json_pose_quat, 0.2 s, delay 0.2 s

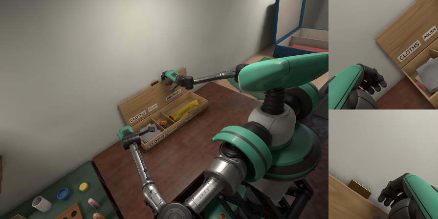R 709 1 1097, 71 1 -70, 70 0 71, 23, tips 15 28 124, 21 66 125, 4 66 125, -13 67 122, -27 69 109. L 512 413 1028, 29 -5 -95, -94 16 -30, 49, tips 15 -14 124, 21 -79 125, 4 -79 125, -13 -79 121, -28 -82 109. Base. Camera -99 560 1692, 64 -40 -65, -63 -76 -15
{"right": {"position": [0.709, 0.001, 1.097], "rotation": [0.270, 0.652, 0.652, 0.277], "gripper": 0.023, "thumb": [0.015, 0.028, 0.124], "index": [0.021, 0.066, 0.125], "middle": [0.004, 0.066, 0.125], "ring": [-0.013, 0.067, 0.122], "little": [-0.027, 0.069, 0.109]}, "left": {"position": [0.512, 0.413, 1.028], "rotation": [0.097, -0.637, 0.756, -0.116], "gripper": 0.049, "thumb": [0.015, -0.014, 0.124], "index": [0.021, -0.079, 0.125], "middle": [0.004, -0.079, 0.125], "ring": [-0.013, -0.079, 0.121], "little": [-0.028, -0.082, 0.109]}, "base": [0.000, 0.000, 0.000]}

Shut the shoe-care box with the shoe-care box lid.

{"right": {"position": [0.729, -0.008, 1.095], "index": [0.021, 0.065, 0.125], "ring": [-0.013, 0.066, 0.122], "little": [-0.027, 0.068, 0.109]}}
